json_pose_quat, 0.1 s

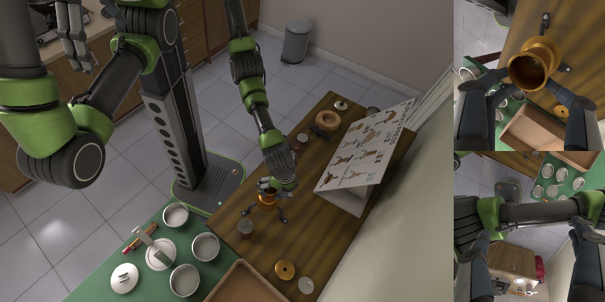R 112 -400 1626, 0 0 -100, 18 -98 0, 126, tips 0 -75 146, 12 74 147, -12 74 147. L 478 -301 1046, -29 -4 -96, 95 10 -29, 41, tips 0 30 144, 12 -37 147, -12 -18 144. Base. Camera 516 -704 1901, -25 50 -83, 91 41 -3
{"right": {"position": [0.112, -0.400, 1.626], "rotation": [0.002, -0.996, -0.088, 0.001], "gripper": 0.126, "thumb": [0.000, -0.075, 0.146], "index": [0.012, 0.074, 0.147], "middle": [-0.012, 0.074, 0.147]}, "left": {"position": [0.478, -0.301, 1.046], "rotation": [0.095, -0.661, -0.736, 0.114], "gripper": 0.041, "thumb": [0.000, 0.030, 0.144], "index": [0.012, -0.037, 0.147], "middle": [-0.012, -0.018, 0.144]}, "base": [0.000, 0.000, 0.000]}

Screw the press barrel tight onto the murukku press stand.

{"right": {"position": [0.111, -0.395, 1.627], "rotation": [0.001, -0.996, -0.088, 0.001]}, "left": {"position": [0.475, -0.284, 1.049], "rotation": [0.107, -0.668, -0.728, 0.115], "gripper": 0.047, "thumb": [0.000, 0.033, 0.144], "index": [0.012, -0.041, 0.147], "middle": [-0.012, -0.023, 0.144]}}
